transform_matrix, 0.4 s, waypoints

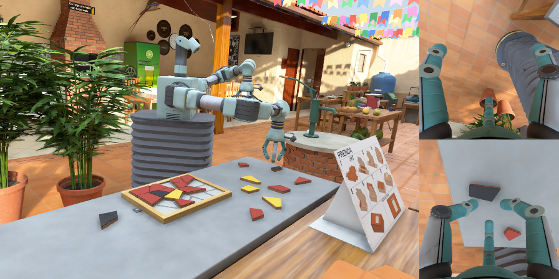R 524 -173 59, -1 0 -100, -92 -38 1, 43, tips 0 -29 146, 26 15 146, -25 14 146. L 391 281 253, 0 -1 -100, 26 -97 1, 142, tips 0 82 147, 71 -41 147, -71 -41 147. Base. Camera 287 -1550 454, -5 97 -23, 100 7 6
right matrix: 0.385 -0.923 -0.008 0.524 -0.923 -0.385 -0.001 -0.173 -0.003 0.008 -1.000 0.059; gripper: 0.043; thumb: 0.000 -0.029 0.146; index: 0.026 0.015 0.146; middle: -0.025 0.014 0.146
left matrix: 0.965 0.261 0.000 0.391 0.261 -0.965 -0.005 0.281 -0.001 0.005 -1.000 0.253; gripper: 0.142; thumb: 0.000 0.082 0.147; index: 0.071 -0.041 0.147; middle: -0.071 -0.041 0.147
base: 0.000 0.000 0.000

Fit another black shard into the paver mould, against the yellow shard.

right matrix: 0.666 -0.746 0.002 0.554 -0.746 -0.666 -0.001 -0.164 0.002 -0.001 -1.000 0.046; gripper: 0.044; thumb: 0.000 -0.030 0.147; index: 0.026 0.015 0.147; middle: -0.026 0.015 0.147
left matrix: 0.965 0.261 0.002 0.391 0.261 -0.965 -0.005 0.281 0.000 0.006 -1.000 0.253
